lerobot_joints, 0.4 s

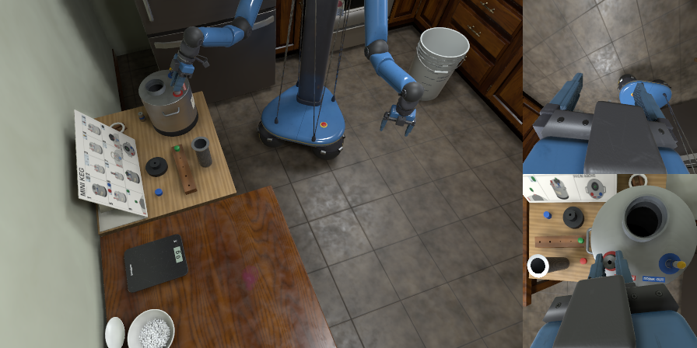R joints 17 38 84 -14 -91 21, 688 -452 252, 40 -37 -84, -67 -74 0, 22. L joints 30 27 79 0 -106 -30, 526 472 93, 0 0 -100, 0 -100 0, 94. Torso joints 665. Base. Camera 1582 233 1250, -50 -18 -85, -30 95 -3
{"right_j1.pos": 16.6, "right_j2.pos": 37.7, "right_j3.pos": 84.0, "right_j4.pos": -13.8, "right_j5.pos": -91.3, "right_j6.pos": 21.4, "right_grip.pos": 24, "left_j1.pos": 29.9, "left_j2.pos": 27.3, "left_j3.pos": 78.9, "left_j4.pos": 0.0, "left_j5.pos": -106.2, "left_j6.pos": -29.9, "left_grip.pos": 100, "t1.pos": 664.9, "forward.pos": 0.0, "left.pos": 0.0, "turn_left.pos": 0.0}

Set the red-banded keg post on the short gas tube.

{"right_j1.pos": 16.5, "right_j2.pos": 37.5, "right_j3.pos": 84.5, "right_j4.pos": -13.8, "right_j5.pos": -91.6, "right_j6.pos": 21.4, "right_grip.pos": 41, "left_j1.pos": 30.0, "left_j2.pos": 27.3, "left_j3.pos": 78.9, "left_j4.pos": 0.0, "left_j5.pos": -106.2, "left_j6.pos": -30.0, "left_grip.pos": 100, "t1.pos": 664.8, "forward.pos": -0.1, "left.pos": 0.1, "turn_left.pos": 0.0}
